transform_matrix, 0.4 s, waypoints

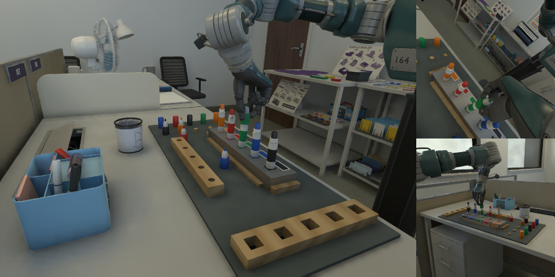R 504 -132 135, 2 -1 -100, -94 -33 -1, 14, tips 13 33 126, 23 65 125, 3 61 122, -10 40 66, -21 39 59. Base. Camera 840 393 304, -38 -85 -36, -92 40 3
matrix: 0.332 -0.943 0.016 0.504 -0.943 -0.332 -0.007 -0.132 0.012 -0.013 -1.000 0.135; gripper: 0.014; thumb: 0.013 0.033 0.126; index: 0.023 0.065 0.125; middle: 0.003 0.061 0.122; ring: -0.010 0.040 0.066; little: -0.021 0.039 0.059
base: 0.000 0.000 0.000

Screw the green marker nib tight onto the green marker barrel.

matrix: -0.555 -0.832 0.011 0.504 -0.832 0.555 -0.012 -0.134 0.004 -0.016 -1.000 0.134; gripper: 0.000; thumb: 0.015 0.048 0.122; index: 0.022 0.057 0.122; middle: 0.004 0.055 0.120; ring: -0.010 0.040 0.065
